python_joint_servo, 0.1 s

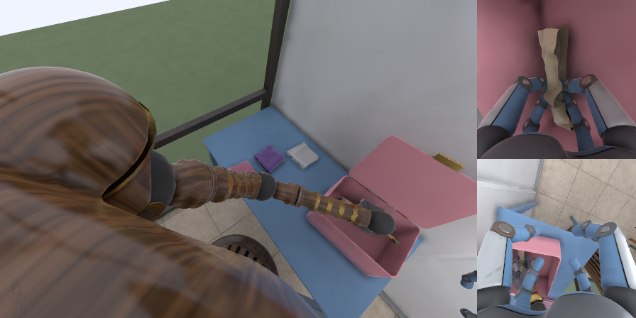R joints 102 103 -110 126 -91 67 67, 397 -580 1069, 0 0 -100, -71 71 0, 90, tips 0 -55 179, 54 0 179, 0 54 179, -54 0 179. L joints -19 38 -62 73 5 -77 106, 607 -330 837, 50 -16 -85, -79 -50 -37, 15, tips 0 17 176, 19 -6 177, 4 -18 176, -16 4 175. Torso joints 460. Base. Head 35 58. Camera 89 35 1687, 43 31 -85, 57 -82 0
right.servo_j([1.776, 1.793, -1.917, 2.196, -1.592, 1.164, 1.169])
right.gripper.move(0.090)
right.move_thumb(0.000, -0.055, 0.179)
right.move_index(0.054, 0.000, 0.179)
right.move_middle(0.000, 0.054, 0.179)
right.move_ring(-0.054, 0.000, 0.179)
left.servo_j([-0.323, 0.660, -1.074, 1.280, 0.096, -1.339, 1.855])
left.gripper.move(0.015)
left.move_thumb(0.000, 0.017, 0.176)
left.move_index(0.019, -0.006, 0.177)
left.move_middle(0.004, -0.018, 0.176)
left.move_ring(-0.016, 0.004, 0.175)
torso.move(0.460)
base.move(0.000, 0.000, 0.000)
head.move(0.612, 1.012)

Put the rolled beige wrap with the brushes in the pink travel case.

right.servo_j([1.774, 1.793, -1.917, 2.192, -1.590, 1.165, 1.167])
right.gripper.move(0.089)
right.move_index(0.055, 0.000, 0.179)
right.move_middle(0.000, 0.055, 0.179)
right.move_ring(-0.055, 0.000, 0.179)
left.servo_j([-0.328, 0.647, -1.083, 1.268, 0.077, -1.326, 1.867])
left.gripper.move(0.001)
left.move_thumb(0.000, 0.016, 0.176)
left.move_index(0.013, 0.000, 0.174)
left.move_middle(0.000, -0.012, 0.174)
left.move_ring(-0.013, 0.000, 0.174)
head.move(0.611, 1.012)
